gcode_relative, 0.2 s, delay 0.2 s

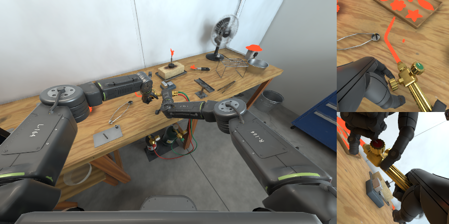R 716 12 861, 71 -16 -69, 70 30 65, 0, tips -8 21 100, 16 27 61, 8 28 51, -8 27 53, -16 25 53. L 669 95 870, 26 -59 -77, -20 -81 55, 24, tips 13 -14 105, 12 -64 105, 5 -37 62, -9 -34 55, -18 -33 49. Base. Head 0 49. Camera 134 1 1357, 66 0 -75, 0 -100 0

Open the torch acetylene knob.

T2 G91 G1 X-0.8 Y1.6 Z2.3 A0.0 B0.0 C0.0 S23.0
